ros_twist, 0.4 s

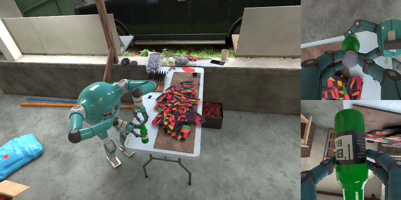R 587 47 157, 75 51 -42, -62 75 -20, 47, tips 0 -31 145, 12 34 146, -12 31 146. L 566 63 261, 18 -13 -98, -92 -37 -12, 20, tips 0 19 144, 12 -18 146, -12 -17 145. Base. Camera 1414 -443 1312, -61 44 -66, 66 75 -11

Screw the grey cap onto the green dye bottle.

right_twist: {linear: {x: 0.002, y: -0.001, z: -0.001}, angular: {x: 0.01, y: 0.00, z: -0.02}}
right_gripper: {position: 0.032}
right_thumb: {thumb_x: 0.000, thumb_y: 0.000, thumb_z: 0.000}
right_index: {index_x: 0.000, index_y: 0.000, index_z: 0.000}
right_middle: {middle_x: 0.000, middle_y: -0.001, middle_z: -0.003}
left_twist: {linear: {x: 0.000, y: 0.002, z: 0.005}, angular: {x: -0.05, y: 0.02, z: 0.26}}
left_gripper: {position: 0.004}
left_thumb: {thumb_x: 0.000, thumb_y: 0.000, thumb_z: 0.000}
left_index: {index_x: 0.000, index_y: 0.000, index_z: 0.000}
left_middle: {middle_x: 0.000, middle_y: -0.003, middle_z: 0.001}
cmd_vel: {linear: {x: 0.000, y: 0.000}, angular: {z: 0.000}}
